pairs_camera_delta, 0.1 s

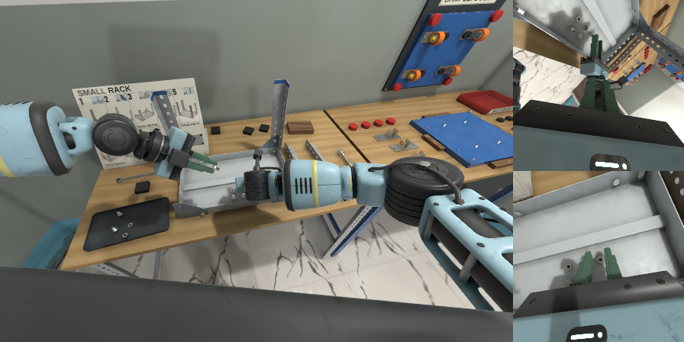R -16 38 672, -10 1 99, 99 -13 10, 22. L -122 -13 500, 70 28 65, 43 -90 -8, 12. Base. Head 5 49. Camera 575, 0 -66 -75

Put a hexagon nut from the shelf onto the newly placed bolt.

R: position x=-1 y=+3 z=+3 | L: position x=+0 y=+0 z=+0 grip=-11 | base forward=+0 left=+0 turn_left=+0.0 | head pan=+0.1 tilt=+0.0
